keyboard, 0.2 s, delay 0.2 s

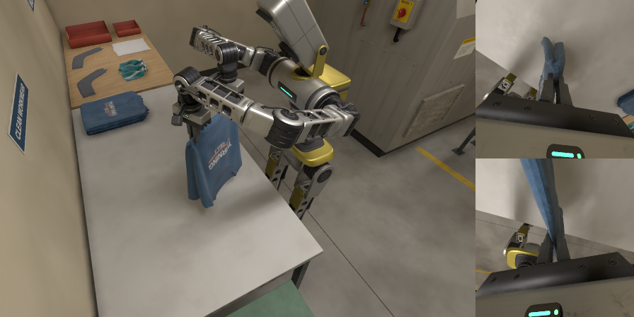R -44 582 835, -3 100 2, -84 -3 54, 9. L -148 583 669, -4 100 2, -84 -4 53, 7. Base. Camera 973, -1 71 70, 100 1 0

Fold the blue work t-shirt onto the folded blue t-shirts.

R> a16 r2 w1 i1 q8 j1 x1 L> d9 r2 s8 i1 q8 j1 x3
